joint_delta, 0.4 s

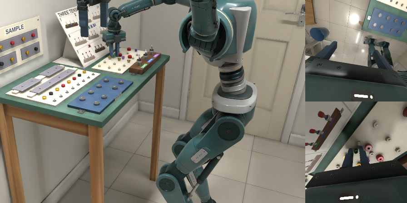R joints 97 26 -117 69 -75 71 -104, 567 -183 883, 0 0 -100, -60 -80 0, 19. L joints 10 130 1 94 130 -98 4, 333 464 1205, 0 0 -100, 0 -100 0, 110. Torso joints 386. Base. Camera -126 1332 1466, 26 -85 -45, -95 -32 5

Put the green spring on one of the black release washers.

R501501500503499498501490 B500500500
